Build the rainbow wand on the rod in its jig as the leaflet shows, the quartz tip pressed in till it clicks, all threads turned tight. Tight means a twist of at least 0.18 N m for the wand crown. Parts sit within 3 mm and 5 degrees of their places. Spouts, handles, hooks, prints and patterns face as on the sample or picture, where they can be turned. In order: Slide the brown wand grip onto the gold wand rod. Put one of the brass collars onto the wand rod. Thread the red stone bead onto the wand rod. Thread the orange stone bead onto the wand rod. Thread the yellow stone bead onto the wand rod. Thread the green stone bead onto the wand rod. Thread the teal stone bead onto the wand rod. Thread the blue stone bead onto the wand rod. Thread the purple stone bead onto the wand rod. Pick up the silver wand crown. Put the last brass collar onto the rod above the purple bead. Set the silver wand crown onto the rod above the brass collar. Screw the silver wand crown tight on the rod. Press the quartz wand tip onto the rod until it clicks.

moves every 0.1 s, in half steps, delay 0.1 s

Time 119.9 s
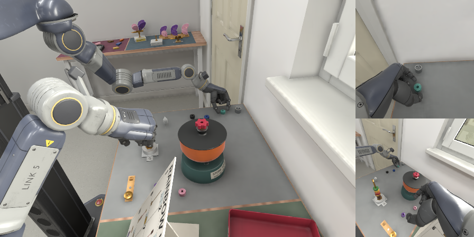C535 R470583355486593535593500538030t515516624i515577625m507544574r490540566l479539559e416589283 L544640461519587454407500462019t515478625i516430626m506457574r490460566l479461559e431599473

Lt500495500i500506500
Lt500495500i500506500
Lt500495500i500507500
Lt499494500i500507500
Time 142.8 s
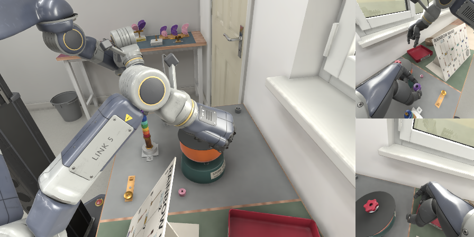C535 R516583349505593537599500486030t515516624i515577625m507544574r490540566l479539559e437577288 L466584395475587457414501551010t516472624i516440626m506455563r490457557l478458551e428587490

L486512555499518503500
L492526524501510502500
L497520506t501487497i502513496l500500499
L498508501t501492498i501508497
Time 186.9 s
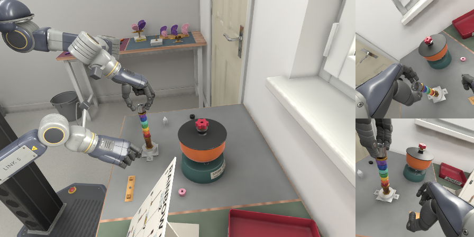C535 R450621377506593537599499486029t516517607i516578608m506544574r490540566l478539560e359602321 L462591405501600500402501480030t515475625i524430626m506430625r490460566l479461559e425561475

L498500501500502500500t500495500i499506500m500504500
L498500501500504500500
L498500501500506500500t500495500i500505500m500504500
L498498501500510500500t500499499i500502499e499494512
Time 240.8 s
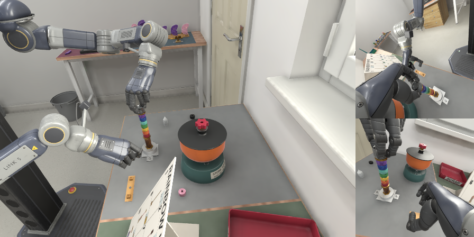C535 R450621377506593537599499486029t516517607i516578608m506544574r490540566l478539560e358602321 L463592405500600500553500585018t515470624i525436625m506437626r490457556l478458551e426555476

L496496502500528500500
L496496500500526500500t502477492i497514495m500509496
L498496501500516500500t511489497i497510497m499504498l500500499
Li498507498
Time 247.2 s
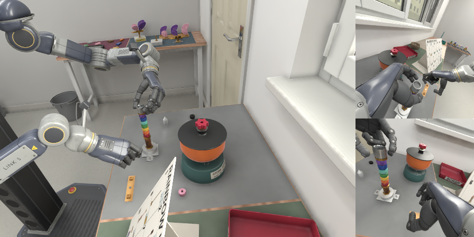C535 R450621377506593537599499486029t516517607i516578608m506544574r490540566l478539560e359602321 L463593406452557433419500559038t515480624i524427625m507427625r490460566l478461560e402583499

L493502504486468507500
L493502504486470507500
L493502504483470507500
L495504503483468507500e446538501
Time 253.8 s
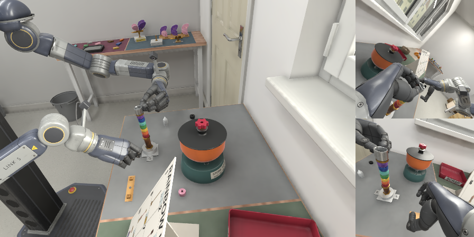C535 R450621377506593537599499486029t516517607i516578608m506544574r490540566l478539560e358602321 L465593408434517427426501567000t516460622i523444624m506448623r490459560l479460555e407585490

L495500498
Lt499511502i500491501m501486503r500500502l500501502
Lt499520502i501486501m501478502
Li501478501m501476502
Li500488500m500479500r500500502l500500502
Li500495500m500494500r500500502
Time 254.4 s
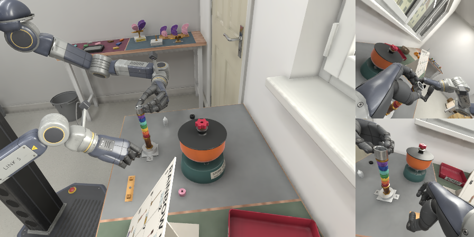C535 R450621377506593537599499486029t516517607i516578608m506544574r490540566l478539560e358602321 L464593408434517427426501567035t515477625i524427626m507427625r490459563l479461557e406586490

Li500502500m500502501r500500502l500500502
Li500502500m500506500r500500502
Ll501500502
Lr500501501
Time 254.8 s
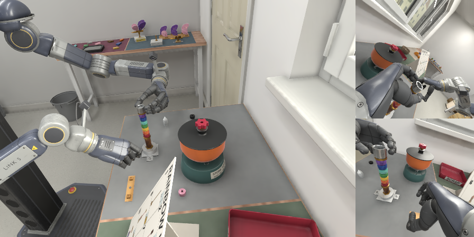C535 R450621377506593537599499486029t516517607i516578608m506544574r490540566l478539560e359602321 L465593408434517427426501567039t515480624i524426625m507426625r490459565l478461559e406586490

Lr500501501
hold
L497500499500498500500
L492502497500490500500
L487502496503482501500
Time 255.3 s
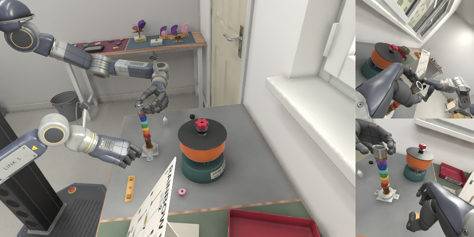C535 R450621377506593537599499486029t516517607i516578608m506544574r490540566l478539560e359602321 L465593407435517426425501566038t515480624i524426625m507426625r490460566l479461560e404587491

L488500499502476499500
L492500502500474500500
L494500501500472500500
L494498501500472500500
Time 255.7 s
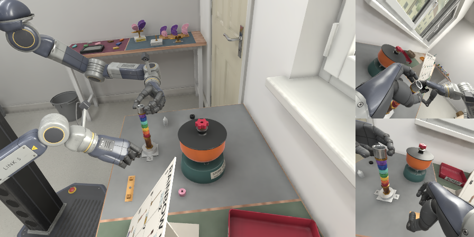C535 R450621377506593537599499486029t516517607i516578608m506544574r490540566l478539560e359602321 L463594407450517415414500551038t515480624i524426625m507426625r490460566l479461560e394594495

L495498503500474500500e457520513
L494498501500478500500
L494498501500484500500
L496498500500490500500
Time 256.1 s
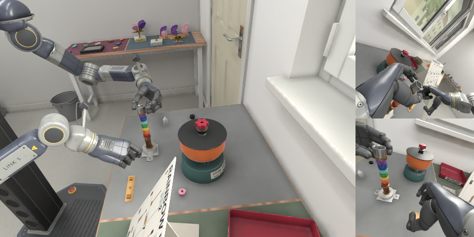C535 R450621377506593537599499486029t516517607i516578608m506544574r490540566l478539560e359602321 L463594407466517407406500534038t515480624i524426625m507426625r490460566l479461560e385598497

hold
hold
Lt500498500i500502500m500501500
Lt500490500i500510500m500509500
Lt500488500i500512500m500511500
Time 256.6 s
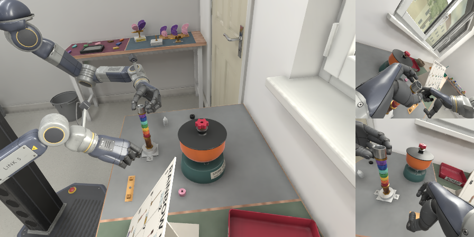C535 R450621377506593537599499486029t516517607i516578608m506544574r490540566l478539560e359602321 L463594407469518407405500531037t515479625i524427625m507427625r490460566l479461560e384599497

Lt500488500i500512500m500511500
Lt501498499i499501500m500499500l500500499
Lt502486495i498505497m499503497r500499498l500500498
Lt503475490i498509495m499508495r500500497l500500497
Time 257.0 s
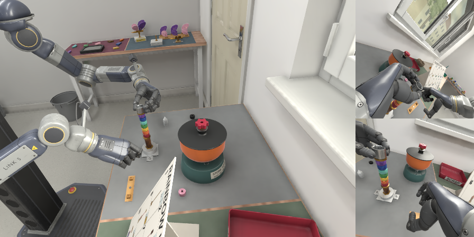C535 R450621377506593537599499486029t516517607i516578608m506544574r490540566l478539560e359602321 L463594407469518407405500531024t515473625i524435626m507434626r490460566l479461560e384599497

Lt503473489i498513495m499511495
Lt503474490i498516495m500513495r500500497l501500497
Lr500500497
Lm499514495l501499498
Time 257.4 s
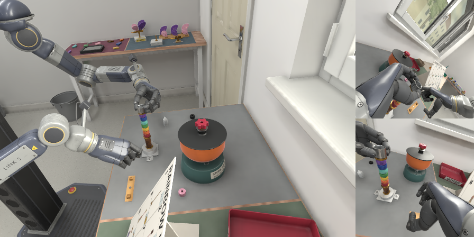C535 R450621377506593537599499486029t516517607i516578608m506544574r490540566l478539560e359602321 L463594407469518407405500531020t514469623i523434625m506434624r490460562l479461556e384599497

Lm499513495r500500497l500500498
hold
Lt504474490r500500497l500500498
hold
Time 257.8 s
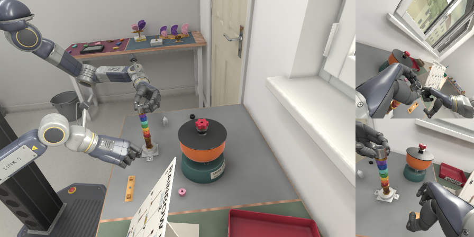C535 R450621377506593537599499486029t516517607i516578608m506544574r490540566l478539560e359602321 L463594407469518407405500531020t514470624i523435625m506434624r490460559l479461554e384599497

hold
L498500501500506500500r499499498l500499498
L500500500499514498500
L502500499500520500500
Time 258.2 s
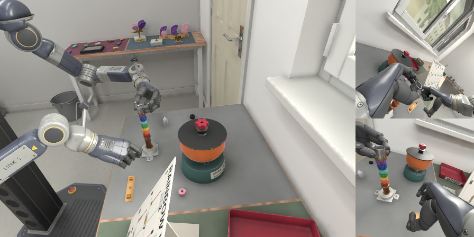C535 R450621377506593537599499486029t516517607i516578608m506544574r490540566l478539560e359602321 L463594407464517408407500536020t515470624i523435625m506435624r490459557l479459552e387598496

L504500498500524500500r500498499l500499499
L504500498500526500500
L501498497500522500500
L499498498500514500500
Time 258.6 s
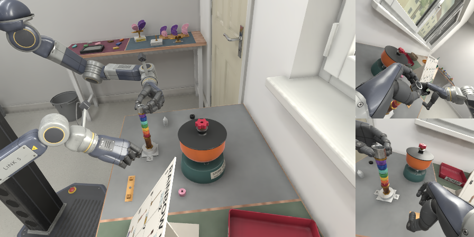C535 R450621377506593537599499486029t516517607i516578608m506544574r490540566l478539560e359602321 L463594407449517416415500552020t515470624i523435625m506435624r490458556l478458551e396593494

hold
hold
hold
L498500501500510500500
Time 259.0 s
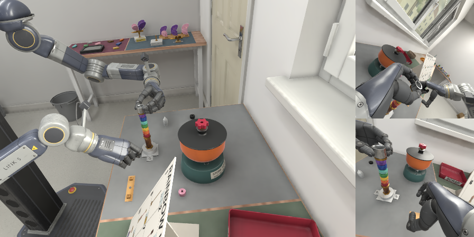C535 R450621377506593537599499486029t516517607i516578608m506544574r490540566l478539560e359602321 L463594407447517417416500554020t515470624i523435625m506435624r490458556l478458551e397592494

L500500500500520500500t502473490i499514496m499511496r500499500
L503500496502524499500
L503500496502526499500
L501498497500522500500
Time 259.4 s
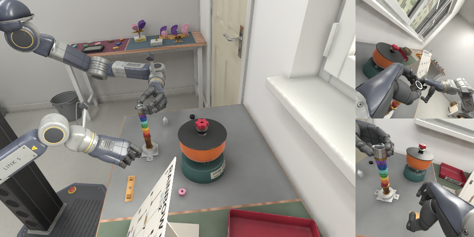C535 R450621377506593537599499486029t516517607i516578608m506544574r490540566l478539560e359602321 L464594407434518427426500567020t515470624i524435625m506435624r490457556l478458551e406586489

L499498498500516500500
hold
L496498502500504500500
hold
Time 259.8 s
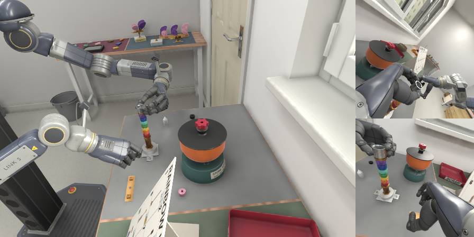C535 R450621377506593537599499486029t516517607i516578608m506544574r490540566l478539560e359602321 L464594407429517432431501572020t515470624i524435625m506435624r490457556l478458551e409584487

hold
Lt501479493i498511497m500508497
Lt500493498i499504499m500503499
Lt500501500i500499500m500499500
Lt500502500i500498500m500498500
Lt500503500i500497500m500497500
Lt500504500i500496500m500496500
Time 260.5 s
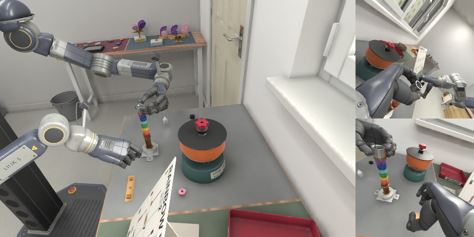C535 R450621377506593537599499486029t516517607i516578608m506544574r490540566l478539560e359602321 L464594407429517432431500573025t514473624i524433625m506433624r490457556l478458551e410584486

Lt500507500i500493500m500492501r500502503l500501503
Lm500494501r500503504
Lt501504500i500497500m500497501r500502506l501502506
Ll500501503
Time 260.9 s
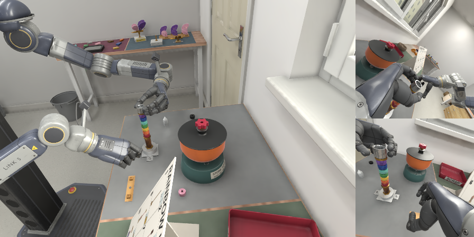C535 R450621377506593537599499486029t516517607i516578608m506544574r490540566l478539560e359602321 L464594407428517432431500573038t514479624i524426625m506426625r490459559l478460553e410584486

Li500501500r500500502
Lr500500502l500500502
Lr500500502
hold
Lr500500502l501500502
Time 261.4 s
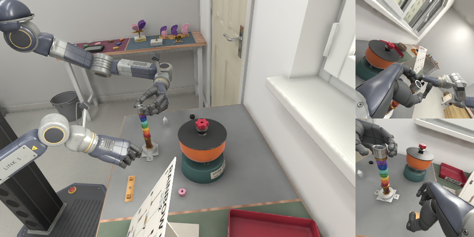C535 R450621377506593537599499486029t516517607i516578608m506544574r490540566l478539560e359602321 L464594407428517432431500573038t515480624i524427625m506426625r490459564l478461558e410584486

L497500499500498500500r500500502
L498500501500492500500e491504514
L496500502501484502500
L495498503501476502500
L493498504500472500500
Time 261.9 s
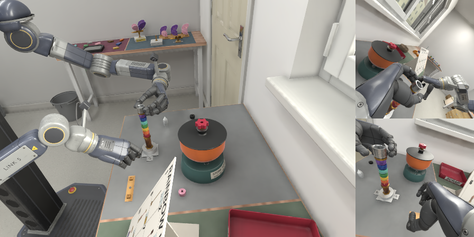C535 R450621377506593537599499486029t516517607i516578608m506544574r490540566l478539560e359602321 L464594407434517427425500567038t515480624i524427625m506426625r490459566l479461559e404587491

L493498504499470498500
L493498504500470500500
L493498504500470500500
L492498502500470500500
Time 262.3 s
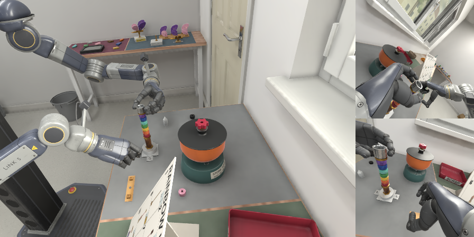C535 R450621377506593537599499486029t516517607i516578608m506544574r490540566l478539560e359602321 L463594407453517414412500548038t515480624i524427625m506426625r490459566l479461559e392595495

L492500502500470500500e452522512
L494500501500472500500
L494498501500474500500
L493498499500478500500
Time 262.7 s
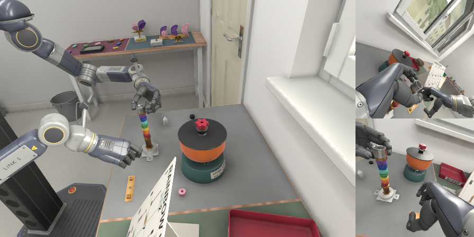C535 R450621377506593537599499486029t516517607i516578608m506544574r490540566l478539560e359602321 L463594407473517405404500528038t515480624i524427625m506426625r490459566l479461559e381600497

L494498501500484500500
L496500500500488500500
hold
hold
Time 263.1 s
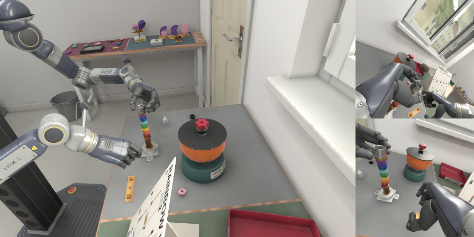C535 R450621377506593537599499486029t516517607i516578608m506544574r490540566l478539560e359602321 L463594407484517403401500516038t515480624i524427625m506426625r490459566l479461559e377602497

L498498501
hold
Lt500496500i500504500m500504500
Lt500488500i500512500m500512500
Li500512500m500512500
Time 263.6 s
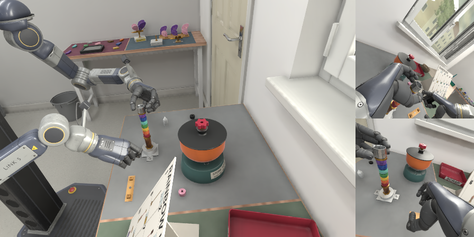C535 R450621377506593537599499486029t516517607i516578608m506544574r490540566l478539560e359602321 L463594407484517403401500516031t515476624i524431625m506430626r490459566l479461559e377602497

Lt500489500i500508500m500508500
Lt500499499i499502499m500501499
Lt501488496i498506498m500505497r500500499l500500499
Lt502477492i498512496m499511495r500500497l500500497
